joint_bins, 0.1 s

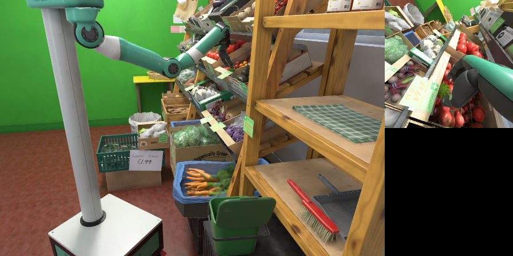R joints -61 60 66 27 -86 -73, 403 776 1213, 35 35 -87, -67 74 3, 57, tips 21 20 153, 30 97 155, 6 98 155. Camera 1104 -751 1450, -50 78 -38, 84 54 0

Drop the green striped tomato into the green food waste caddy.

128 128 125 128 131 126 126 128 128 128 128 128 128 128 128 128
